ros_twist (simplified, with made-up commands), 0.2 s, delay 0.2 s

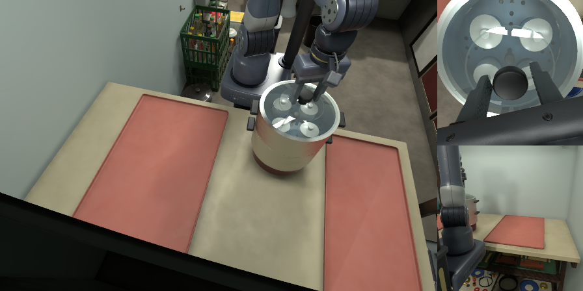R 377 177 297, 1 -1 -100, 41 -91 1, 51. Base. Camera 835 60 738, -50 -12 -86, -25 97 1

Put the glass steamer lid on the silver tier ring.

twist: {linear: {x: 0.000, y: 0.002, z: 0.096}, angular: {x: 0.00, y: 0.00, z: 0.00}}
gripper: {position: 0.051}
cmd_vel: {linear: {x: 0.000, y: 0.000}, angular: {z: 0.00}}
